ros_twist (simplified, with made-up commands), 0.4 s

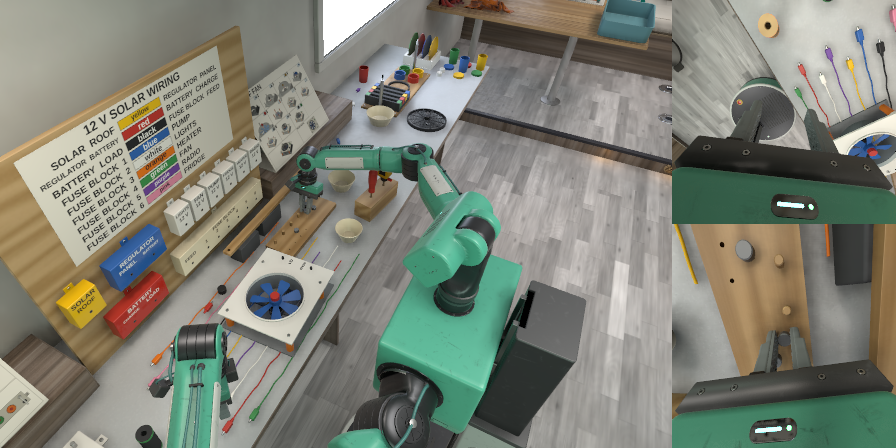R 681 -444 33, 0 18 -98, 100 0 0, 17. L 409 333 254, 0 1 -100, 76 -65 -1, 56. Base. Camera 17 586 1160, 33 -63 -70, -88 -47 1

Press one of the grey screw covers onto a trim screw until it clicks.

right_twist: {linear: {x: 0.000, y: 0.002, z: 0.148}, angular: {x: 0.00, y: 0.00, z: 0.00}}
right_gripper: {position: 0.000}
left_twist: {linear: {x: -0.001, y: 0.000, z: 0.000}, angular: {x: 0.00, y: 0.00, z: 0.00}}
left_gripper: {position: 0.056}
cmd_vel: {linear: {x: 0.000, y: 0.000}, angular: {z: 0.000}}
